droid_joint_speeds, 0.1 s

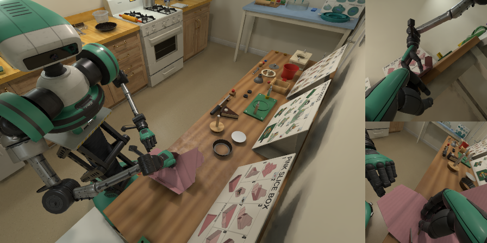R joints 37 23 -37 96 65 -80 -29, 450 -22 897, -14 5 -99, 30 95 1, 9, tips 15 34 124, 21 59 125, 4 58 124, -13 59 121, -28 62 109. L joints -24 40 -28 120 -1 7 18, 330 43 840, 53 -50 -69, -51 47 -72, 0, tips 15 -37 124, 16 -57 126, 6 -44 74, -10 -40 66, -22 -39 59. Torso joints 302. Base. Camera 712 -393 1658, -27 64 -72, 93 36 -2

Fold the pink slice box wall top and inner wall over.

[0.00, 0.00, 0.00, 0.00, 0.00, 0.00, 0.00, 0.87, 0.000, 0.000, 0.000, 0.000, 0.000, 0.000, 0.000, 0.010, 0.000, 0.000, 0.000, 0.000, 0.000, 0.000, 0.000, 0.00, 0.00, 0.00, 0.00, 0.00, 0.00, 0.00, 1.00, 0.000, 0.000, 0.000, 0.000, 0.000, 0.000, 0.000, 0.000, 0.000, 0.000, 0.000, 0.000, 0.000, 0.000, 0.000, 0.000, 0.000, 0.000, 0.00]
